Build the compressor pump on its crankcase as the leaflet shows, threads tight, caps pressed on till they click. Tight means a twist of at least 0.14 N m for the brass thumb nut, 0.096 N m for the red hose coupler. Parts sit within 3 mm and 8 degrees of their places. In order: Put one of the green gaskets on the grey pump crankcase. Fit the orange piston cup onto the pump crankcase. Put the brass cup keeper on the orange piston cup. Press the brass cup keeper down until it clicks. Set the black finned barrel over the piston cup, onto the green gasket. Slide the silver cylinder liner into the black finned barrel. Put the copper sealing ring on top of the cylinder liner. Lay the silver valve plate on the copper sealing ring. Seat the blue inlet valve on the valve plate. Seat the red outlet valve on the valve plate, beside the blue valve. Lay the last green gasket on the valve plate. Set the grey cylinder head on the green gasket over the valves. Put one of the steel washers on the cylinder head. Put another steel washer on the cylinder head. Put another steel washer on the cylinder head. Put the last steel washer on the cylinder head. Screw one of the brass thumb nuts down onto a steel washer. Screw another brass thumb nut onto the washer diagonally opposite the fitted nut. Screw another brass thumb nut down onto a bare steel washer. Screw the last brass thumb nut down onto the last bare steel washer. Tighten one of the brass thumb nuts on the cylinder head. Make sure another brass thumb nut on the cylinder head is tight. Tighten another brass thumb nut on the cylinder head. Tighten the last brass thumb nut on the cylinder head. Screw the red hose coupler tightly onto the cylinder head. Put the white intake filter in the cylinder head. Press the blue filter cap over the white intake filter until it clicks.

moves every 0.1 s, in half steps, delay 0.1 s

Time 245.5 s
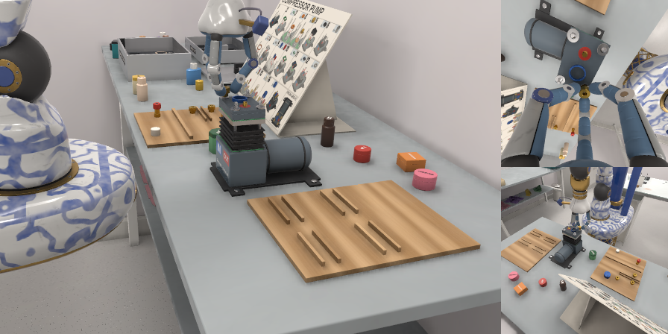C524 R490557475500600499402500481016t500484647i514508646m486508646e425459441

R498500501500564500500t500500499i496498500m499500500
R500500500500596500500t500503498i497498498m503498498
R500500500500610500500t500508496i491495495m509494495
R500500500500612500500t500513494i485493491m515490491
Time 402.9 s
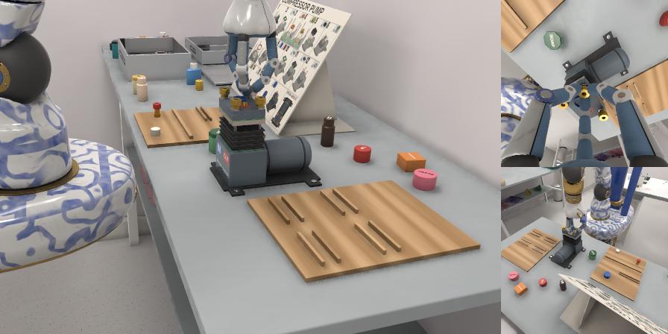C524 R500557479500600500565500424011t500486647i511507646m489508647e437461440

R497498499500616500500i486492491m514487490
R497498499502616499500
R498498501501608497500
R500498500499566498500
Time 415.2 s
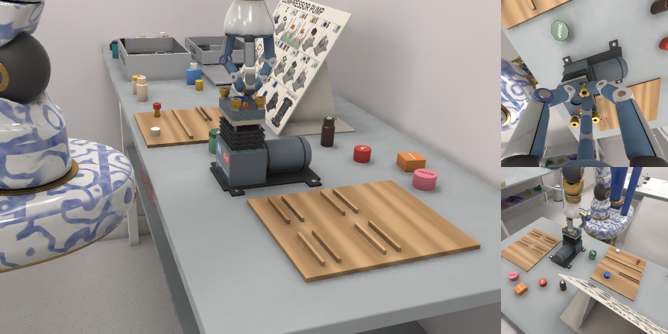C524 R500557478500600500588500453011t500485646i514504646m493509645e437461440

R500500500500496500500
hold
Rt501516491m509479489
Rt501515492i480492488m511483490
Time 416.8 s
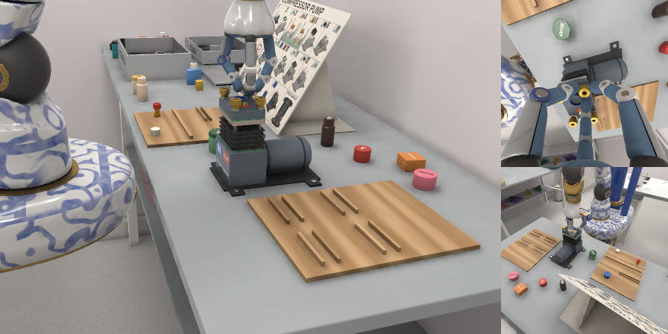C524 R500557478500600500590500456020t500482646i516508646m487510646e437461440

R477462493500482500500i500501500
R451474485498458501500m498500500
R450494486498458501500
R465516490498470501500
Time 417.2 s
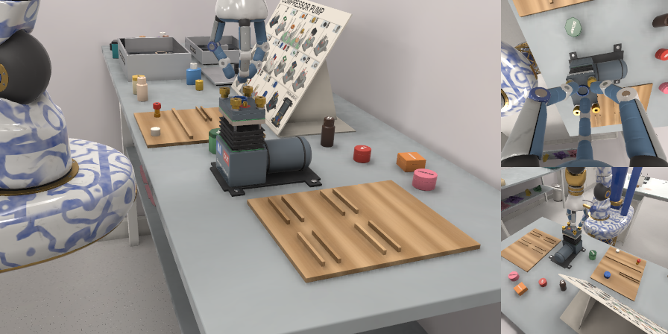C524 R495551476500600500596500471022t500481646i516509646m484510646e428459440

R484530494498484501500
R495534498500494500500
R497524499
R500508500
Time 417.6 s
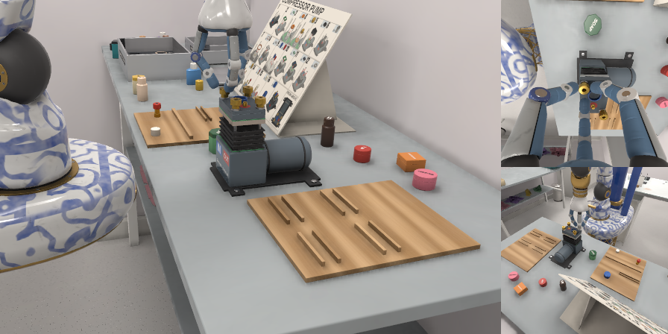C524 R490555475500600499599499485023t500481646i516510646m483510646e425458440

R500502500
R500500500
Rt500501500m500499500
R500498500500502500500t500504500i496498500m504497500
R500500500500504500500
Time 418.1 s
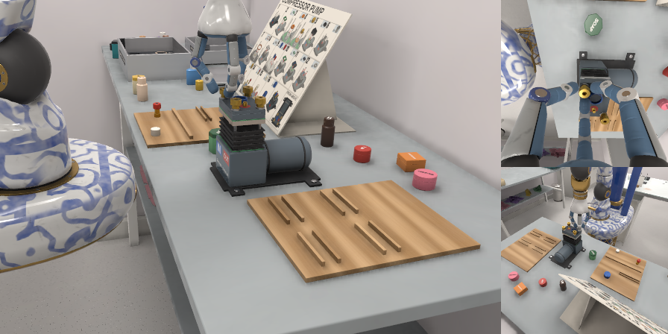C524 R490557475500600499599499485023t500481646i516510646m483510646e426459440

R500500500500506500500t500504500
R500500500500508500500t500500501i496498500m504498500
R500500500500510500500t500499500i500499500m502499500
R500500500500512500500t500505498i494496497m506496497
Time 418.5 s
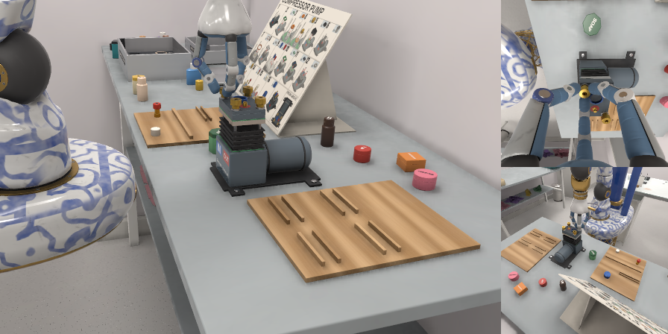C524 R490557475500600499598499481015t500484647i513508647m486508647e426459440

R501500497500524500500t500512494i486492491m514492491
R501500497500542500500t500518491i479488486m521488486
R501498497500550500500t500516491i480490487m519489487
R501498497500552500500t500513493i481493490m516489490
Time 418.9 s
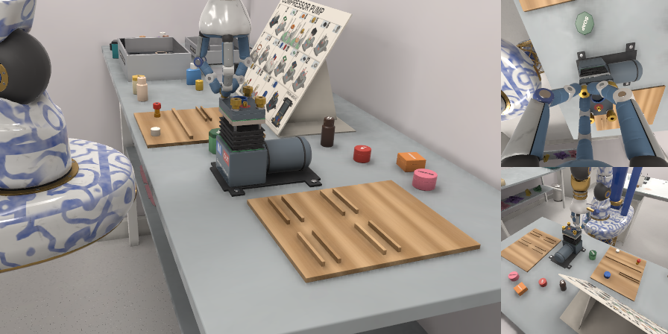C524 R490557475500600499592499461012t500486646i513505646m489508646e426459440

R501498497502552499500i481495490m514489490
R501498497502552499500t500514492i479494488m516488489
R498498496500552500500t500516491i478493487m517487488
R498498496500552500500
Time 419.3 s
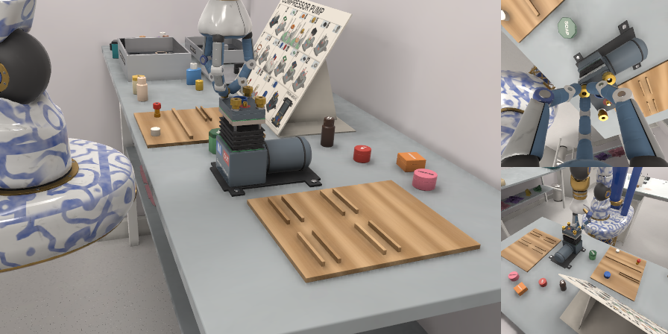C524 R490557475500600499573500432012t500486646i513505646m489507646e426459440

R498498496499552498500
R498498496499552498500i478494487
R499498498500552500500
R498498496500552500500
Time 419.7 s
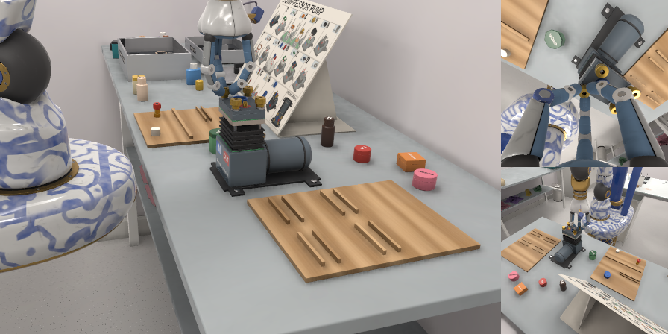C524 R490557475500600499536499407011t500486646i513505646m489507645e426458440

R498498496500554500500
R497498499500554500500
R497498499500552500500i477495487
R497498497500552500500
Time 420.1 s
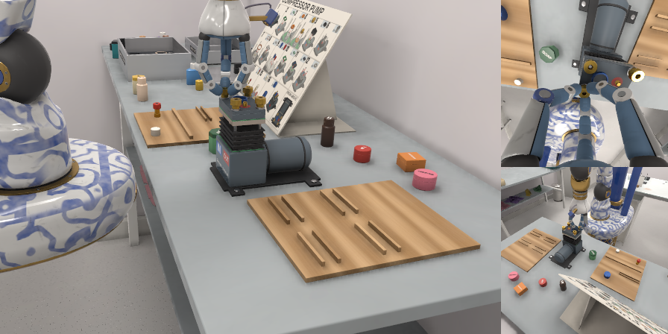C524 R490557475500600499496499400011t500486646i513504646m489508645e426459440

R497498499500552500500m516486488
R497498499500552500500
R497498499500536500500i476496487m515485488
R497498499500516500500
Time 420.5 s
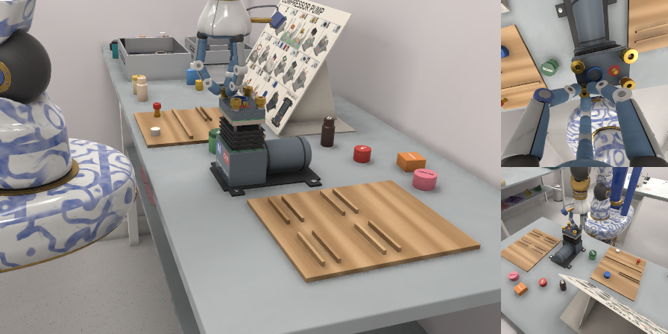C524 R490557475500600499458499409011t500486646i513505646m490508645e426459440

Rm514483489
hold
Rt501515492i481492488m513488490
R499498498500498500500t500507497i491496496m505493496
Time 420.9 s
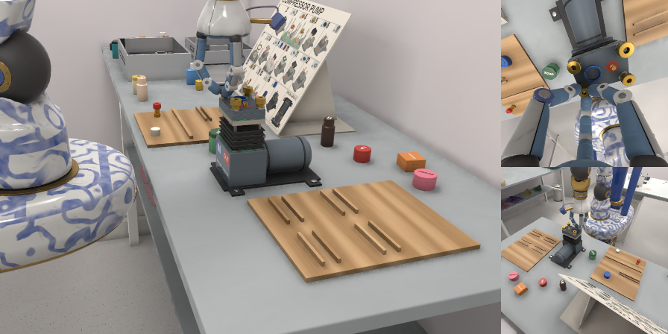C524 R490557475500600499452499412011t500486646i510508646m491508645e426459440

R500498500500496500500t500499500i501500500m500500499
R500498500500494500500m499501500
R502498499500492500500t500499500i501501500m499501500
R502498499500488500500t500499500i501501500m498501500
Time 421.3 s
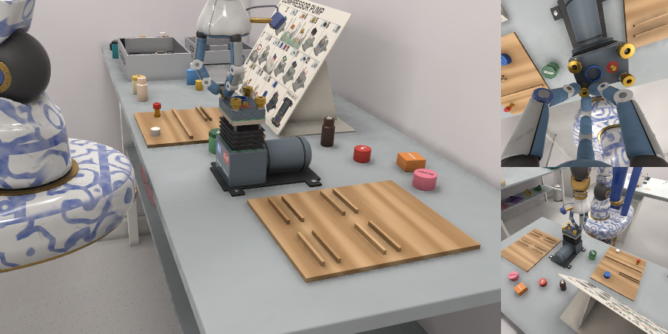C524 R490557475500600499455499411014t500484646i512509646m490509645e426459440

R500500500500482500500
R500500500500454500500t500499499
R500500500500420500500
R500500500500404500500
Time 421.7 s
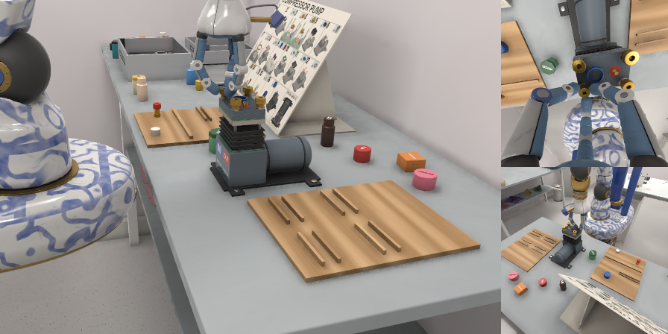C524 R490557475500600499467499406017t500483646i513510646m488510646e426459440

R500498500498400501500
R500498500498398501500
R500500500500398500500t500500501i501500500m498500501
R500500500500398500500i502500500
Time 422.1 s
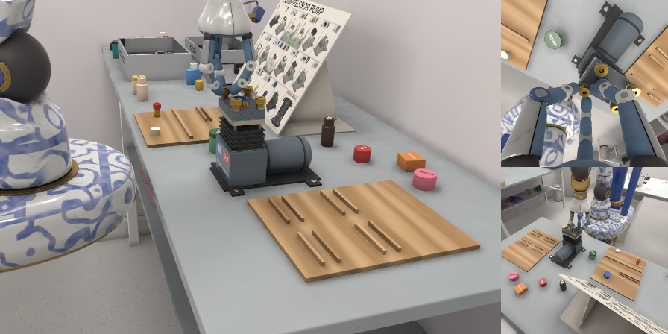C524 R490557475500600499547499412018t500482646i513510646m488510646e426459440

R500500500498400501500
R500500500499430503500m498499500
R500500500501472502500t500499500i501500500
R500500500500494500500m498499500
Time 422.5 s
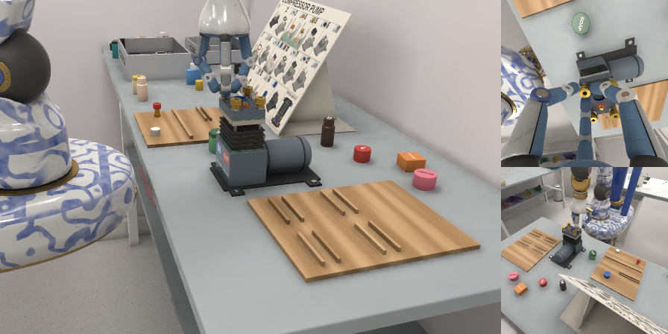C524 R490557475500600499592500462019t500482647i515510646m486510646e426459440

Ri501500500
Rt500501500i500499500m500499500
R502500499500502500500t500505500i497497500m503498500
R502498499500504500500
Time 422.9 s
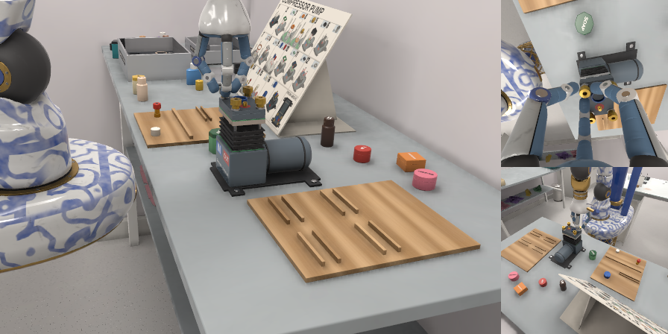C524 R490557475500600499593500464020t500482646i516510646m485509646e426459440

R500498500500506500500t500505500i496497500m504498500
R500500500500508500500t500500499i498499500m504498500
R500500500500510500500t500504498i495497498m505497498
R500500500500514500500t500511494i487492492m512492492
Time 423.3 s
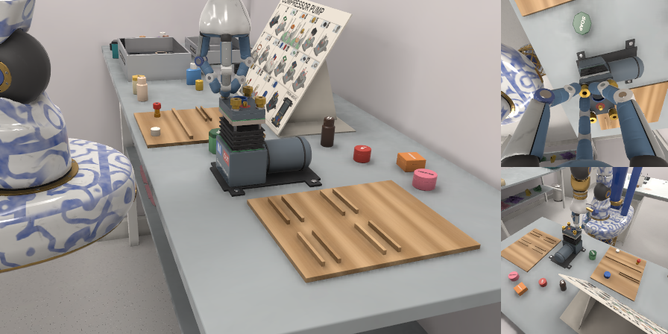C524 R490557475500600499591500460015t500485647i514508647m487508647e426459440

R500500500500526500500t500515493i482490489m517490489
R500500500502540499500t500512494i485492491m513491491
R499498498502550499500
R501498497500552500500t500512494m512489492
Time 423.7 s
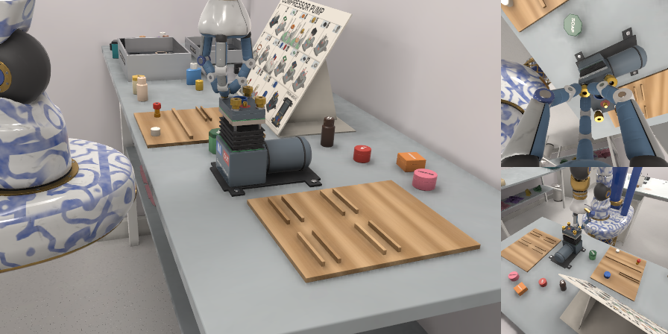C524 R490557475500600499582500443012t500486646i513506646m489508646e426459440

R501498497500552500500t500513494i483494491
R502498499499552498500t500514493i480495489m512488491
R502498499499552498500t500516491i477495487m513487490
R502498499500552500500t500517491i475495486m514485489
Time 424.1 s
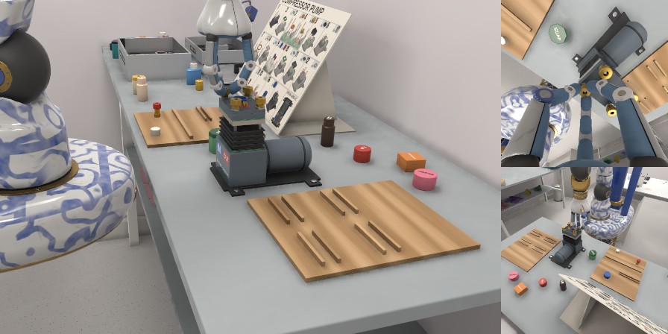C524 R490557475500600499549499413012t500486646i515503646m491509645e425459441

R499498498500554500500i476497487
R498498496500554500500m513482488
R498498496500552500500i476500488m512480488
R498498496500552500500
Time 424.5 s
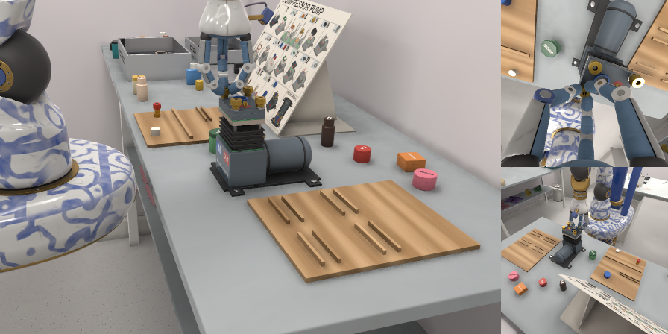C524 R490557475500600499511499401011t500487646i514501645m492510645e426459441

R498498496499542498500t501516491i475502487m511479488
R498498496499528498500
R498498496500520500500i474503488m510478488
R498498496500518500500
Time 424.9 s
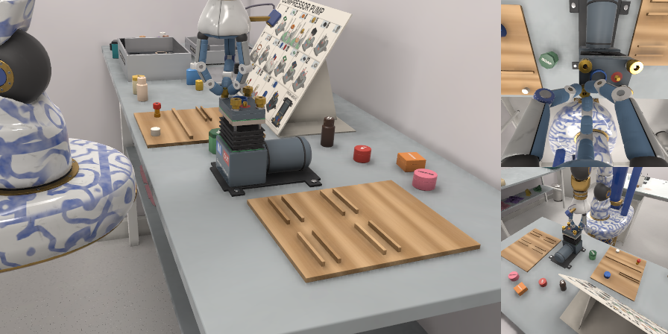C524 R490557475500600499483499401011t500487646i514501645m492510645e425458441

R497498497500518500500t501516491i474505487m510476487
R499500498500494500500
Rt501516491i473506487m510475487
Rt501517491i474505488
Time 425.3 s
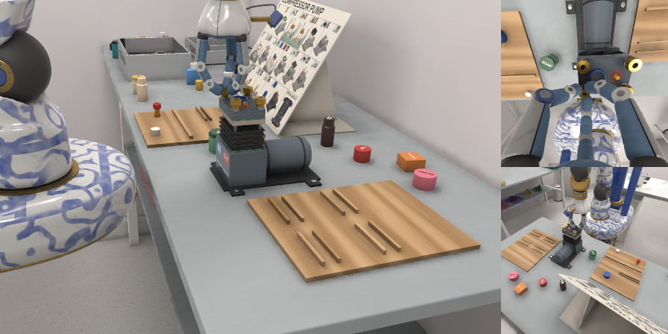C524 R490557475500600499480499402011t500487646i513502645m490509645e426459441

Rt501516491
Rt501516491
Rt501509496i487499494m510490494
Rt500501500i498500500m501499500
Rt500499500i500501500m499500500
Rt500498500i501502500m498500500
Rt500498499m497500500
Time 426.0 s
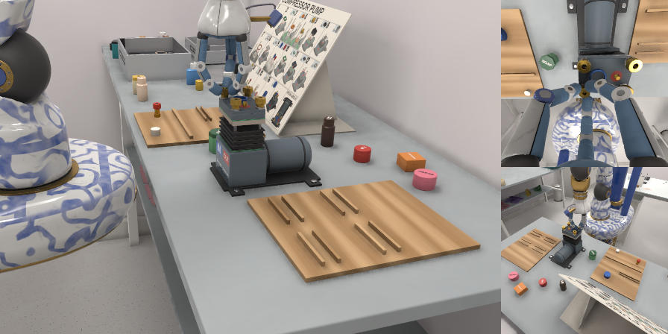C524 R490557475500600499481499402014t500485647i515501646m490511646e426458441

Rt500498500i501503500m497500500
Rt500498500
R500498500t500499500i500503499
Ri500501499
hold
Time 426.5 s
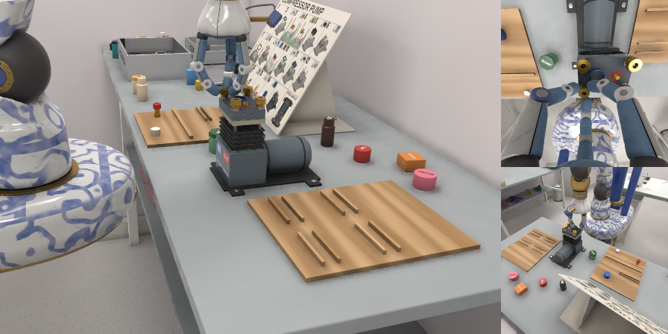C524 R490557475500600499481499402019t500482646i516504646m487511646e426459441

R500490500
R502468499
R508460494500484500500i500501501m499500500
R518470485500448500500t500499500i500503501m498499500
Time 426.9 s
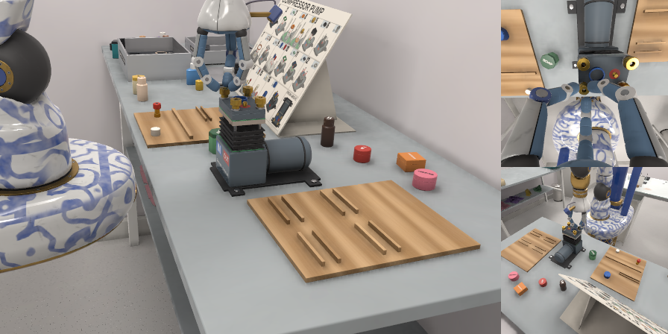C524 R490555475500600499481499402019t500482646i516505645m487511646e424458440

R528484479498418501500i500504501m497499500
R532494474498404501500m497499501
R535498471498400501500i501503501
R535498471500398500500
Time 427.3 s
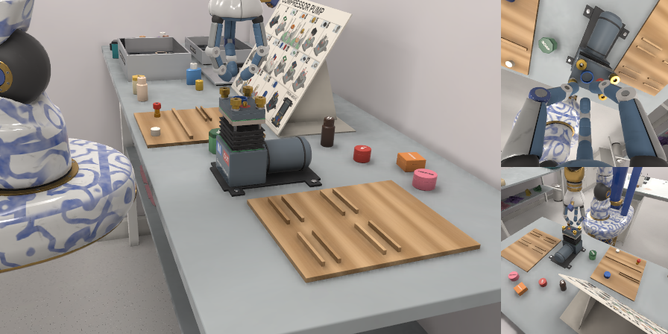C524 R495550471500600499526499403020t500481646i516507646m485510646e426458440

R534500474500400500500t500499500
R530502475498406501500
R526506479498422501500
R518516485500448500500
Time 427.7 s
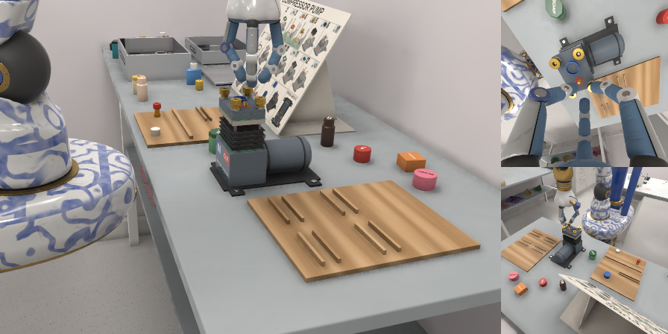C524 R503550465500600499590500456023t500481646i517510646m483510647e431459439

R511526491500472500500
R503534497
R500528500
R498514501
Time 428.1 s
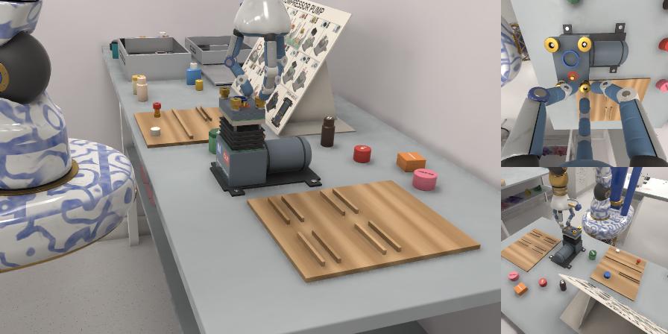C524 R506555462500600499598500480023t500480646i517510647m483510647e435460439

hold
hold
Rt500501500i498499500m502499500
R502498499500504500500t500504501i496498500m505497500
R503498501500506500500
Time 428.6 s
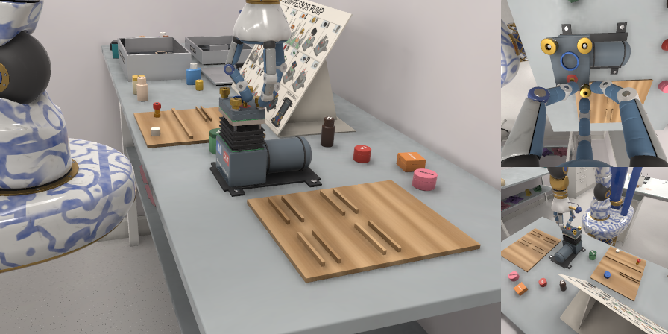C524 R506557462500600499598500480023t500480646i517510647m483510647e436460439

R503500501500508500500t500504500i496498500m505497500
R500500500500512500500t500506500i495497500m505497500
R500500500500516500500t500504498i496498498m504497498
R500500500500530500500t500510495i488493493m512493492
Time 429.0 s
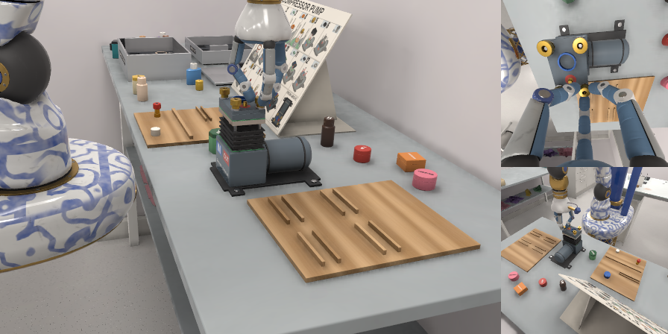C524 R506557463500600499596500473015t500484647i514508647m488507648e436460439

R501500497500544500500t500516491i480489486m520488486
R501500497499550498500t500517490i478489485m521487484
R501498497501552497500t500514493i480493489m516488489
R499498498502552499500t500512493i482496490m512489491
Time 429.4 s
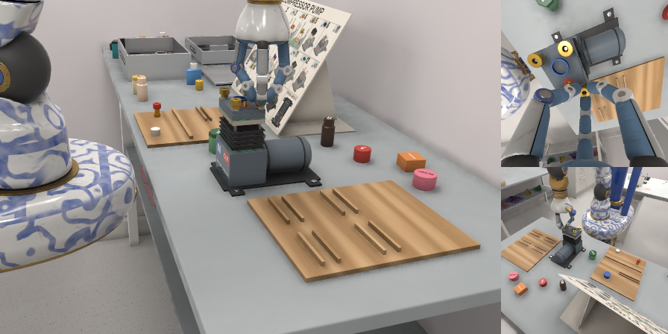C524 R506557462500600499584500446011t500486646i514504646m491508646e436460439

R499498498500552500500t500511494i483497491m510488492
R499498498500552500500t500512494i481496490m510486492
R500498500500552500500t500515493i479496489m511484491
R500498500500554500500t500516491i476495487m512482489
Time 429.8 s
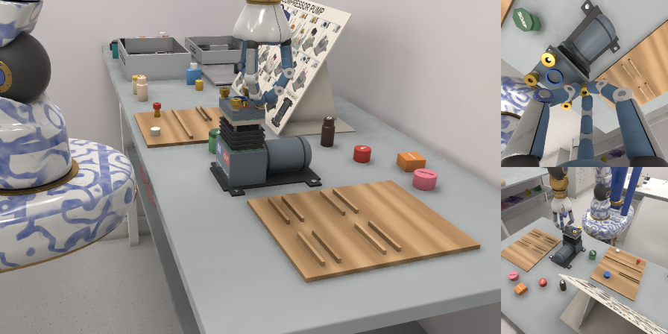C524 R506557462500600499556500417012t500485646i514504646m493510645e436460439

R502498499499552498500t500517491i475496486m512480488
R499498498499538498500i475498487
R497498497500524500500i477500488m513478487
R497498497500518500500
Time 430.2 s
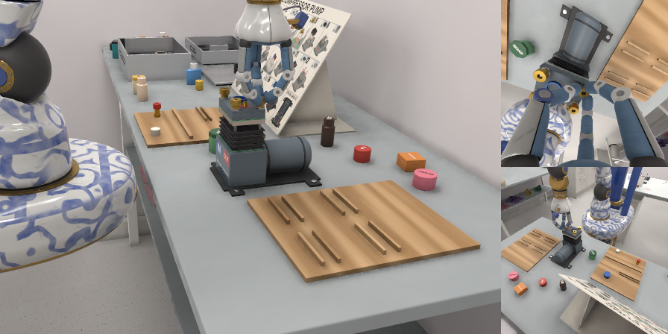C524 R506557462500600499524499403011t500486646i513501645m492510646e435460440

R498498496500518500500t501517491i476502488m512477487
R497498497500518500500t501517491i475503488m512476486
R497498499500520500500
R497498497500532500500t501517491i474505488m511475486
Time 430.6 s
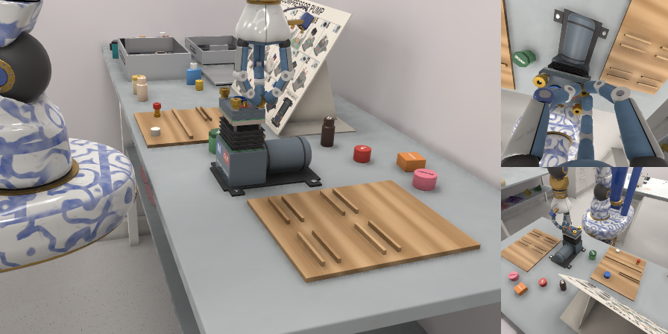C524 R506557463500600499511499401011t500486646i513501645m492510646e435460440

R497498497500542500500
R497498497500536500500t501517491i474507488m511474486
R499498498500498500500
Rt501516491
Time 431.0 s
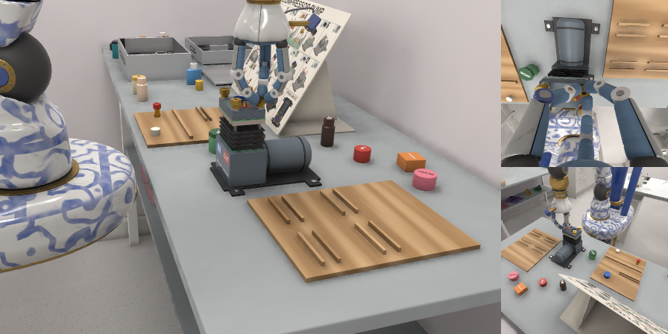C524 R506557463500600499484499401011t500486646i513500645m492510646e435460440

Rt501516491
R497500499t501517491m512474485
Rt501517491
Rt501515492i478502489m514478486
Rt501507497i491499496m507492495
Rt500499500i500501500m500500501
Rt500499500i501501500m499500500
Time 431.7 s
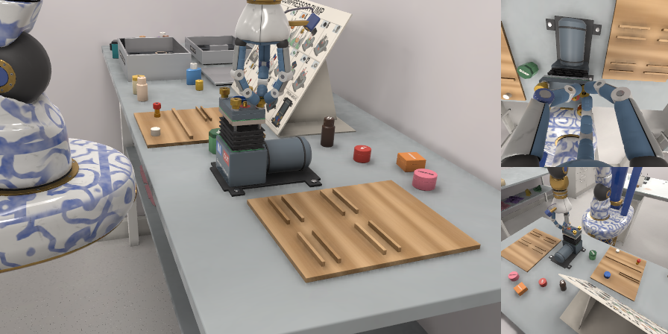C524 R506557463500600499491499400011t500486646i513501645m491510646e435460440

Rt500498500i500502500m497500500
Rt500498500i500503500m497500500
Rt500497500i501503500m496500500
Ri501504500
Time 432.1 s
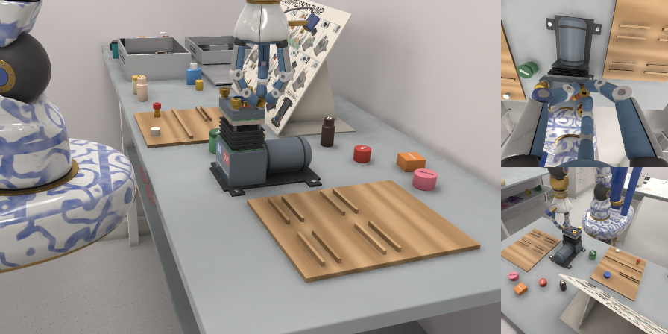C524 R506557463500600499491499400016t500483647i516501645m490512646e435460440

Rt500499500
hold
Ri500500499
Ri500502501m498500500
R500498500i500503501m497499500
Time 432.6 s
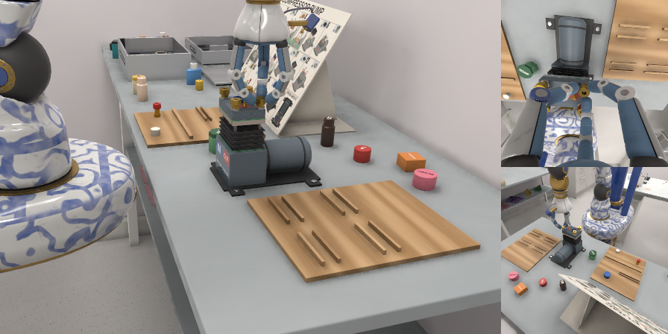C524 R506557462500600499491499400020t500481647i516504645m487512646e435460440

R500484500t500499500i500504501
R499468498i500503501m498499500
R492464497500480500500m499499500
R485472496500452500500i501502501m499499500
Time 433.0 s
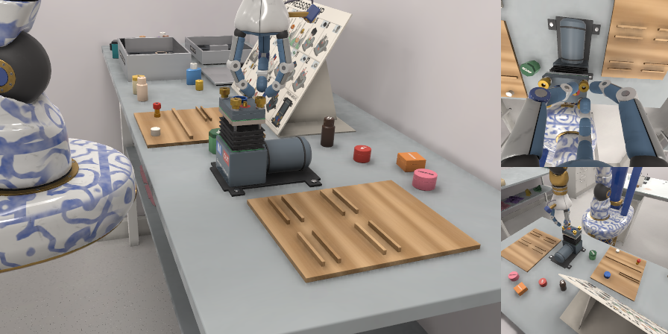C524 R506553462500600499493499400022t500481647i516508646m484511646e434460440

R481484493500430500500
R477494493498416501500i500501500
R476498491498410501500
R476500491499408503500
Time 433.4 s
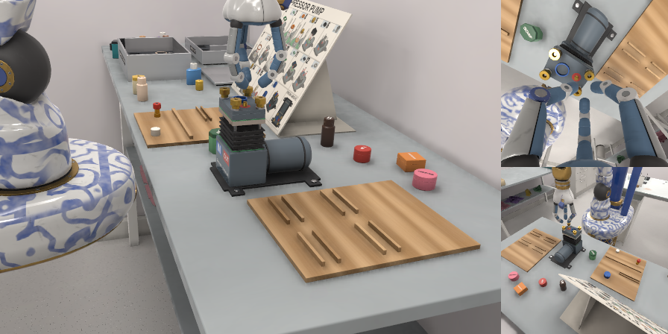C524 R501550461501600499547499412023t500480647i517510647m483510646e428459439

R479502492499414503500
R482504495498424501500
R487512495500446500500
R489522496501472502500
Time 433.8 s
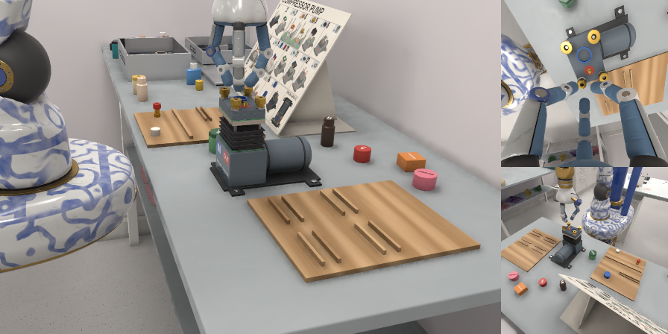C524 R497550459501600499589499455023t500480647i517510647m483510646e424458439

R495528498500488500500
R497530499
R500522500
hold
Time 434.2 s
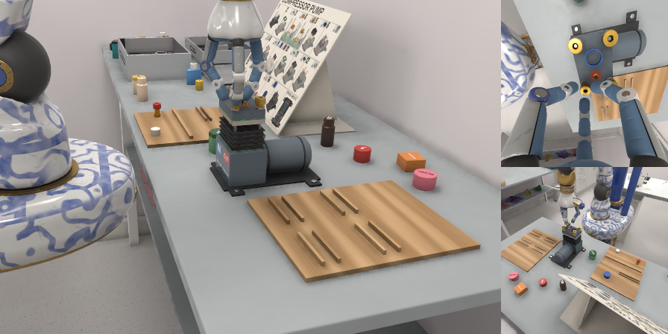C524 R496556459501600499593499464023t500480647i517510647m483510646e424458439

hold
hold
R500500500500502500500t500504500i497498500m503498500
R500500500500504500500t500505500i496497500m504498500
R500498500500508500500t500505500i496497500m504498500
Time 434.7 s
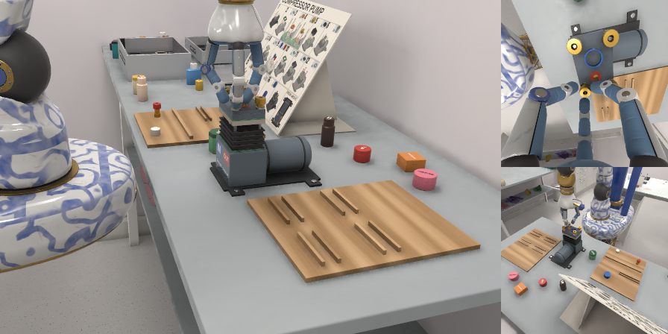C524 R496557459501600499593499463023t500481647i517510647m483510646e425458439

R503498501500510500500t500505500i498499500m504497500
R500500500500510500500t500505500i500500499m504497500
R500500500500514500500t500503498i495497497m504498498
R502500499500530500500t500509495i487492493m511494493
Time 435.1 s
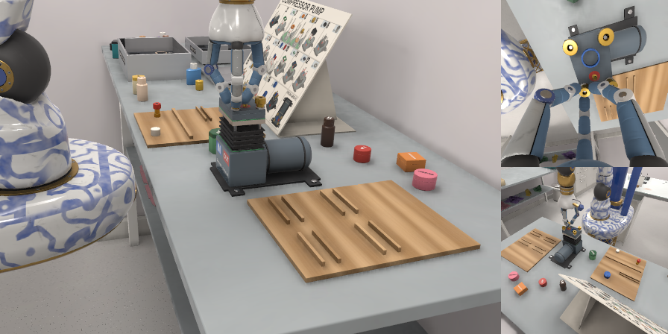C524 R496557459501600499590499457015t500486647i514508647m487507647e425458439

R502500499500546500500t500512493i482490490m515491490
R501500497500552500500i483492491
R501498497502552499500t500514493i482492490m515491491
R501498497502552499500t500516491i479492488m516490489
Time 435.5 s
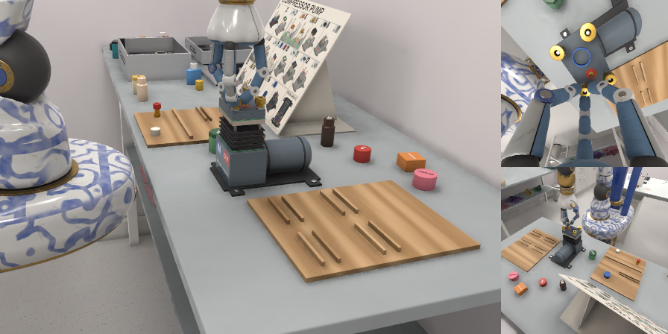C524 R496557459500600499573499431012t500486646i514506646m490507646e425458439

R501498497500552500500t500517490i477491486m517488488
R502498499500552500500
R501498497500552500500t500517491
R501498497500554500500
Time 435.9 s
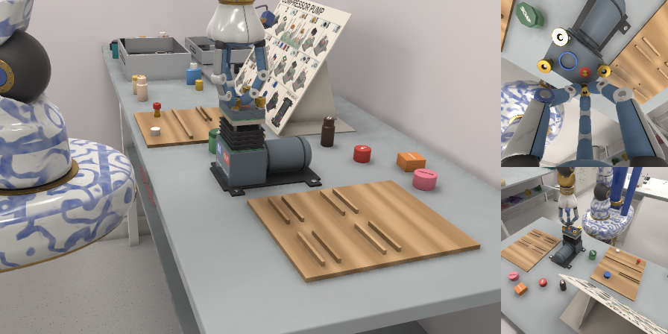C524 R496557459500600499541500409011t500486646i514505646m490507645e425458439

R501498497500554500500
R501498497500552500500i475494487m514486489
R501498497499552498500
R499498498499552498500t501517490i475498487m513483488
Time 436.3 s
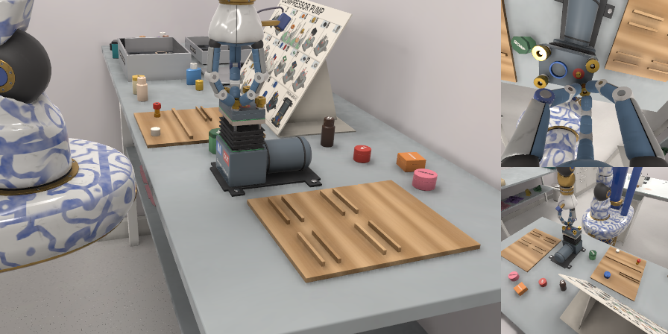C524 R496557459500600500501500400011t500486646i514502646m492509645e425458439

R497498497500552500500i476500488m513482488
R497498497500554500500
R497498497500552500500t501517491i474502488m512480488
R497498497500538500500
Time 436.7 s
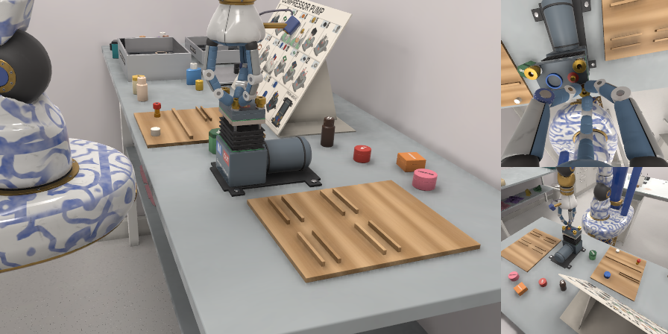C524 R496557459500600499467499406011t500486646i514501645m492510645e425458439

R497498497500524500500t501517491i474503488m511478488
R497498497500520500500t501517491i473504488m510478488
R497498497500518500500
R499500498500494500500t501517490i472505487m510476487
